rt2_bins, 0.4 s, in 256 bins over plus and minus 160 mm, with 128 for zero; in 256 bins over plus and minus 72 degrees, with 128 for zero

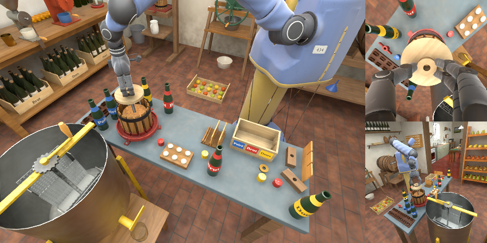R 217 -1070 297, 0 0 -100, 99 10 0, 37, tips 0 -31 176, 15 28 177, -15 28 177. Base. Camera 919 -941 824, -65 12 -75, 18 98 1

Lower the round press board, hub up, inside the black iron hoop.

0 128 128 107 128 128 128 217 128 128 128 128 128 128 128 128 128 128 128 128
